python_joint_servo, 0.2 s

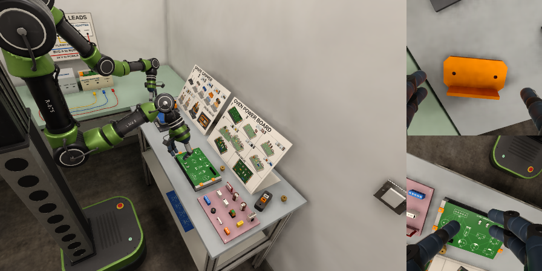R joints 0 -8 120 -34 -90 -125, 433 -282 193, 0 0 -100, -48 88 0, 35, tips 0 -27 145, 12 26 147, -12 26 147. L joints 24 26 54 25 -111 41, 537 374 61, 1 1 -100, -47 -88 -1, 120, tips 0 69 145, 12 -68 147, -12 -68 146. Torso joints 808. Base. Camera 164 -872 847, 41 64 -64, 87 -49 7
right.servo_j([0.001, -0.138, 2.094, -0.600, -1.575, -2.187])
right.gripper.move(0.035)
right.move_thumb(0.000, -0.027, 0.145)
right.move_index(0.012, 0.026, 0.147)
right.move_middle(-0.012, 0.026, 0.147)
left.servo_j([0.414, 0.460, 0.941, 0.440, -1.937, 0.714])
left.gripper.move(0.120)
left.move_thumb(0.000, 0.069, 0.145)
left.move_index(0.012, -0.068, 0.147)
left.move_middle(-0.012, -0.068, 0.146)
torso.move(0.808)
base.move(0.000, 0.000, 0.000)

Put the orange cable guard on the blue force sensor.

left.servo_j([0.414, 0.467, 0.907, 0.435, -1.912, 0.703])
